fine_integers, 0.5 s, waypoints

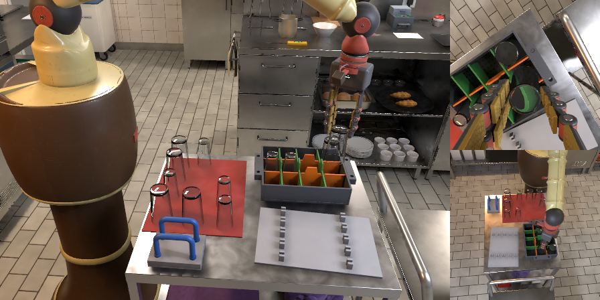R 789 -166 186, 0 0 -100, 81 -59 0, 45. Base. Camera 461 -1072 699, 2 84 -54, 100 -2 0
78922,-16556,18573,27965,14290,-38,4451,0,0,0

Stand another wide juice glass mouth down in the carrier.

78885,-16508,16106,27954,14266,10,3502,26,65,2
